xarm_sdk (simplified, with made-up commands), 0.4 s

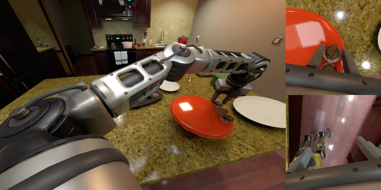R 300 -355 396, 0 0 -100, 0 -100 0, 110. L 635 102 135, 20 14 -97, 58 -82 0, 43. Base. Head 49 35. Camera 97 67 440, 53 62 -58, 76 -65 0
right.set_servo_cartesian([299.6, -355.4, 396.5, 180.0, 0.0, 0.0])
right.set_gripper_position(850)
left.set_servo_cartesian([634.6, 101.5, 135.3, -180.0, -14.0, 35.2])
left.set_gripper_position(329)
base.move(0.0, 0.0, 0.0)
head.move(49.3, 35.5)

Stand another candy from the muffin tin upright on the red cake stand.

right.set_servo_cartesian([299.5, -355.6, 396.3, 180.0, 0.0, 0.0])
left.set_servo_cartesian([634.1, 101.2, 134.0, -180.1, -14.1, 35.7])
left.set_gripper_position(382)
base.move(-0.3, 0.0, 0.0)
